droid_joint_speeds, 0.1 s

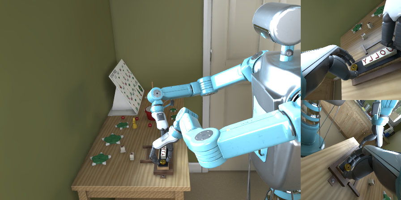R joints 60 34 -51 70 92 -85 -79, 511 -193 52, 0 0 -100, -23 97 0, 28, tips 15 25 125, 24 69 125, 6 67 124. L joints 76 4 -93 87 32 -89 100, 510 -31 52, 0 -2 -100, -97 -23 0, 29, tips 15 -25 125, 24 -68 125, 6 -69 125. Torso joints 299. Base. Camera 434 915 729, 11 -92 -38, -99 -9 -7

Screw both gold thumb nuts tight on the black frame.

[0.29, -0.37, -0.21, -0.62, -0.07, -0.56, -1.02, 0.69, 0.000, 0.000, 0.000, 0.000, 0.000, 0.000, 0.000, 0.000, 0.000, -0.14, -0.33, 0.19, -0.47, -0.03, -0.53, 0.63, 0.69, 0.000, 0.000, 0.000, 0.000, 0.000, 0.000, 0.000, 0.000, 0.000, 0.000, 0.000, 0.000, 0.00]
